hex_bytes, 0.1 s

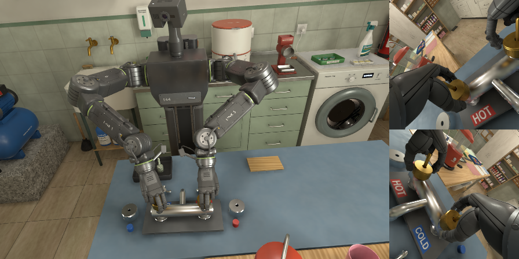R -154 641 516, -1 100 2, 43 2 -90, 49, tips 12 8 104, 20 69 105, 5 69 106, -8 34 52, -18 33 47. L -5 642 516, 0 100 1, -3 -1 100, 49, tips 12 -9 105, 20 -70 105, 6 -70 105, -8 -34 53, -19 -33 47. Base. Camera 735, -3 57 82, 100 6 0

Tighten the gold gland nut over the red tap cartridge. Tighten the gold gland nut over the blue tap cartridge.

7FB7FE8028077FA5DE6478008008008008008008008008008018008108008008007FD7FC8038007FB5DC66180080080080080080080080080080180180F800800800800800800
